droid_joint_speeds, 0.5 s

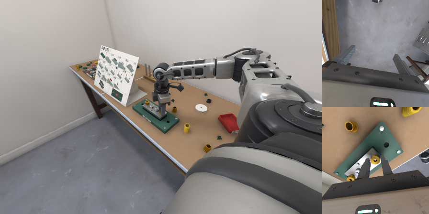R joints 85 73 -98 99 -94 78 146, 417 -394 854, 0 0 -100, -87 49 0, 30. L joints 134 35 -113 86 124 -97 46, 450 187 1144, 0 0 -100, 0 100 0, 110. Torso joints 383. Base. Head -46 40. Camera 99 -61 1266, 53 -55 -64, -72 -70 0

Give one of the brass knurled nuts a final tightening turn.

[0.03, 0.01, 0.02, 0.01, 0.02, 0.05, -0.07, 0.67, 0.00, 0.00, 0.00, 0.00, 0.00, 0.00, 0.00, 0.00, 0.000, 0.000, 0.000, 0.000, 0.00, 0.00]
